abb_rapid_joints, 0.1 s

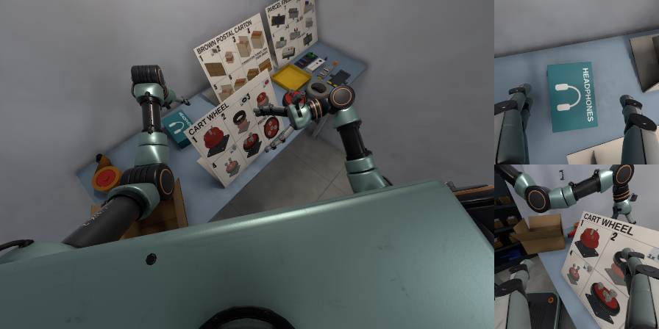R joints 8 26 106 96 -91 24, 444 -131 260, 0 94 -34, 100 0 0, 126, tips 0 -75 145, 12 74 147, -12 74 147. L joints 40 -6 67 -10 -86 112, 695 203 149, 36 7 -93, 33 -94 6, 126, tips 0 75 146, 12 -74 147, -12 -74 147. Torso joints 796. Base. Camera 114 -12 716, 42 -8 -90, -19 -98 0
T_ROB_R: MoveAbsJ [8.2,25.6,106.2,96.5,-90.9,23.9], vmax, fine, tool0;
T_ROB_R: g_MoveTo 126.1;
T_ROB_R: Set_thumb [0.0,-74.9,145.1];
T_ROB_R: Set_index [11.5,74.3,146.5];
T_ROB_R: Set_middle [-11.5,74.5,146.6];
T_ROB_L: MoveAbsJ [40.3,-6.2,67.0,-9.9,-86.5,111.9], vmax, fine, tool0;
T_ROB_L: g_MoveTo 126.1;
T_ROB_L: Set_thumb [0.0,75.1,145.8];
T_ROB_L: Set_index [11.5,-74.0,146.5];
T_ROB_L: Set_middle [-11.5,-74.2,147.1];
Set_torso [796.1];
Set_base [0.0,0.0,0.0];

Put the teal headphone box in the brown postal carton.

T_ROB_R: Set_thumb [0.0,-75.6,145.2];
T_ROB_R: Set_index [11.5,74.4,146.5];
T_ROB_R: Set_middle [-11.5,73.6,147.4];
T_ROB_L: MoveAbsJ [40.4,-7.1,62.9,-13.3,-84.3,116.5], vmax, fine, tool0;
T_ROB_L: Set_thumb [0.0,75.0,145.8];
T_ROB_L: Set_index [11.5,-74.0,146.6];
T_ROB_L: Set_middle [-11.5,-74.1,147.1];
Set_base [-0.1,0.0,0.0];
